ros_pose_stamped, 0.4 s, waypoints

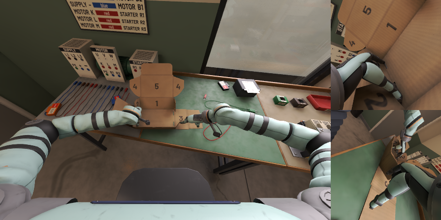R 400 -134 888, 21 6 -98, 20 98 10, 58, tips 12 -10 103, 13 85 105, 5 36 63. L 463 162 860, 2 14 -99, -100 1 -2, 64, tips 13 14 100, 13 -88 104, 5 -37 63. Base. Head 0 50. Camera 98 -1 1431, 59 0 -80, 0 -100 0
right_pose: {position: {x: 0.3997, y: -0.1339, z: 0.8880}, orientation: {x: 0.103, y: 0.989, z: 0.040, w: 0.102}}
right_gripper: {position: 0.0585}
right_thumb: {thumb_x: 0.0124, thumb_y: -0.0105, thumb_z: 0.1032}
right_index: {index_x: 0.0132, index_y: 0.0849, index_z: 0.1052}
right_middle: {middle_x: 0.0048, middle_y: 0.0363, middle_z: 0.0628}
left_pose: {position: {x: 0.4626, y: 0.1623, z: 0.8600}, orientation: {x: -0.702, y: 0.709, z: 0.041, w: 0.057}}
left_gripper: {position: 0.0641}
left_thumb: {thumb_x: 0.0125, thumb_y: 0.0144, thumb_z: 0.0999}
left_index: {index_x: 0.0130, index_y: -0.0880, index_z: 0.1042}
left_middle: {middle_x: 0.0052, middle_y: -0.0367, middle_z: 0.0626}
base: {forward: 0.0000, left: 0.0000, turn_left: 0.000}
head: {pan: 0.001, tilt: 0.874}

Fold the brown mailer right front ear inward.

right_pose: {position: {x: 0.4235, y: -0.0996, z: 0.8832}, orientation: {x: 0.080, y: 0.995, z: 0.051, w: -0.012}}
right_gripper: {position: 0.0621}
right_thumb: {thumb_x: 0.0125, thumb_y: -0.0099, thumb_z: 0.1039}
right_index: {index_x: 0.0119, index_y: 0.0919, index_z: 0.1029}
right_middle: {middle_x: 0.0048, middle_y: 0.0368, middle_z: 0.0636}
left_pose: {position: {x: 0.4599, y: 0.1620, z: 0.8517}, orientation: {x: -0.698, y: 0.713, z: 0.052, w: 0.045}}
left_gripper: {position: 0.0498}
left_thumb: {thumb_x: 0.0115, thumb_y: 0.0137, thumb_z: 0.1006}
left_index: {index_x: 0.0174, index_y: -0.0750, index_z: 0.1069}
left_middle: {middle_x: 0.0056, middle_y: -0.0363, middle_z: 0.0620}
base: {forward: 0.0001, left: -0.0003, turn_left: 0.000}
